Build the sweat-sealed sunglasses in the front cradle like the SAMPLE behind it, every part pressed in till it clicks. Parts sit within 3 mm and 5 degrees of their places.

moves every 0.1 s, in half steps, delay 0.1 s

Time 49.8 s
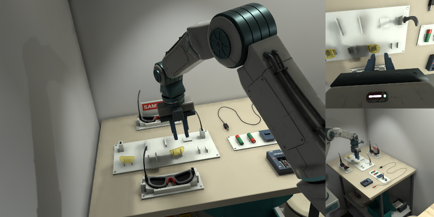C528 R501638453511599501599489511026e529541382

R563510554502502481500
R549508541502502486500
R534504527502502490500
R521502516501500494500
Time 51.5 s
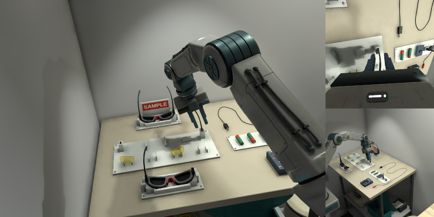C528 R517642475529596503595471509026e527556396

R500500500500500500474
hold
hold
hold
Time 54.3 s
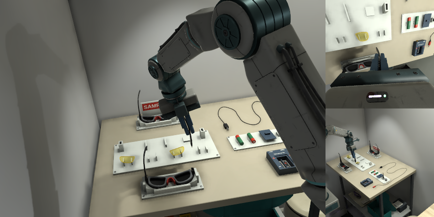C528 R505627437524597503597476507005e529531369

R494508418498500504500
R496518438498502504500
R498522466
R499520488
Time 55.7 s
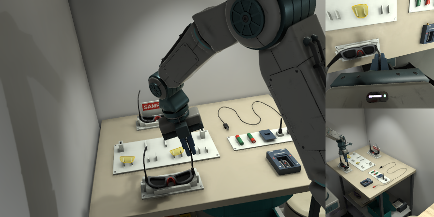C528 R505632419521598503598479506005e533525358

R500508500
R500508500
R500506500
hold
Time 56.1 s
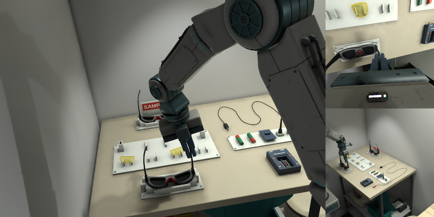C528 R505633419521598503598479506005e533525359

R500502500
hold
hold
R502508501
R502516501
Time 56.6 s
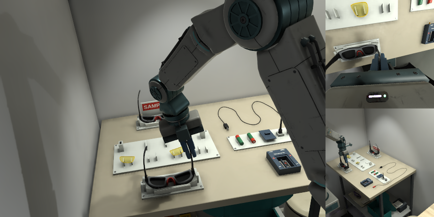C528 R505634419521598503598479506005e532525359

R500520500
R503526499
R503532499
R503538499
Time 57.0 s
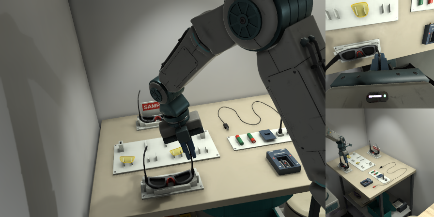C528 R504635419521598504598479506005e532525359

hold
hold
R503520499
R503504499
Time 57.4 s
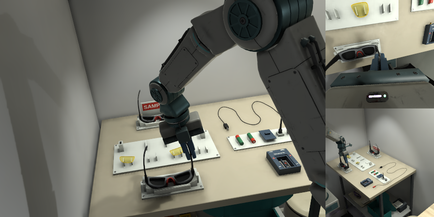C528 R504635419521598504598479506005e532525359

R503496499
R503492499
hold
R500496500
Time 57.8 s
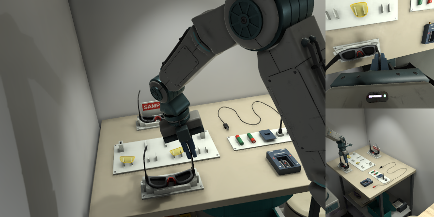C528 R505634419521598503598479506005e532525359

R500498500500498500500
hold
hold
R499504497498500499500
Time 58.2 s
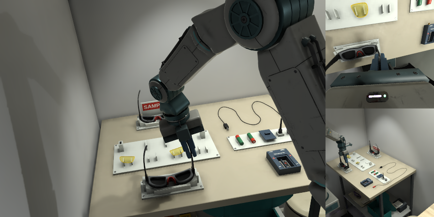C528 R505634419521598503598479506005e533525359

R497506496498500499521
hold
hold
R502502501
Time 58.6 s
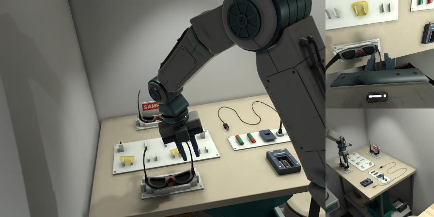C528 R504634419522598503597478506026e532525359

hold
hold
hold
R498486499500500500505
R494468499500500500518
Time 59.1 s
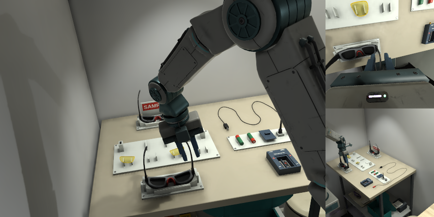C528 R504634419522598503597478506026e532525359

R487446499
R486432498500500500506
R484426497
R484426497
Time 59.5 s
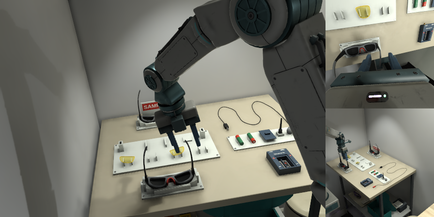C528 R502624419521598503597478507050e535523356

R486436498
R489450499
R494468499
R496482500
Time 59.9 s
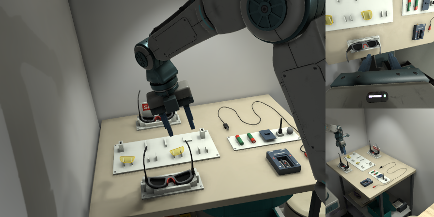C528 R499610418521598503597479507050e537521353

R498492499
R500498500
hold
hold
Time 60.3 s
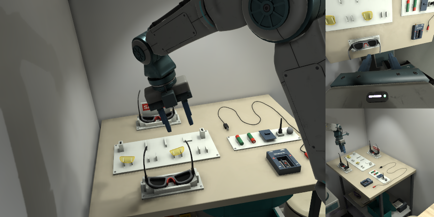C528 R498608418521598503597478507050e537521352

hold
hold
hold
hold
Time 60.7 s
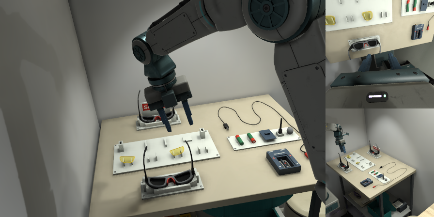C528 R498608418521598503597478507050e537521352

hold
hold
hold
hold
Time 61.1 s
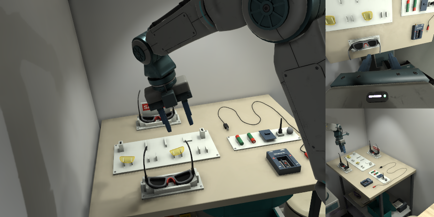C528 R498608418521598503597478507050e537521352

done
